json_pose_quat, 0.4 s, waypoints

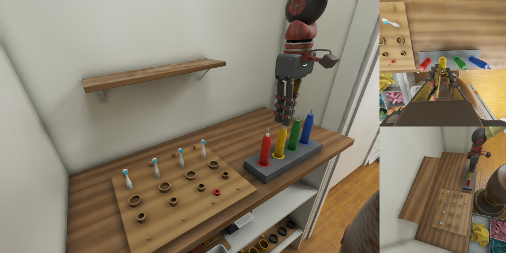R 425 -16 180, -1 0 -100, -18 -98 0, 15. Base. Camera 220 510 432, 70 -54 -47, -64 -76 -7
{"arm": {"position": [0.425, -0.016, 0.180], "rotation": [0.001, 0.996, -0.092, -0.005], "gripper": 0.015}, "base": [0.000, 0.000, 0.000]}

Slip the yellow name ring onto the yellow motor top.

{"arm": {"position": [0.426, -0.015, 0.165], "rotation": [0.001, 0.996, -0.092, -0.004], "gripper": 0.000}}
